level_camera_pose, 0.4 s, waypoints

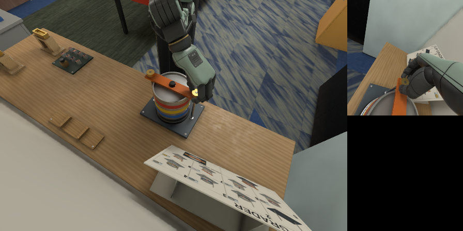R 82 445 357, 0 100 0, 71 0 -70, 22, tips 19 38 148, 28 77 150, 5 80 149, -16 74 146. Base. Camera 656, 0 87 50, 100 0 0
R521611339500600500571500430022t500500500i500500500m500500500r500500500 B500500500

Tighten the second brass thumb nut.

R520611339500600500542499409006t505528489i498483494m501492498
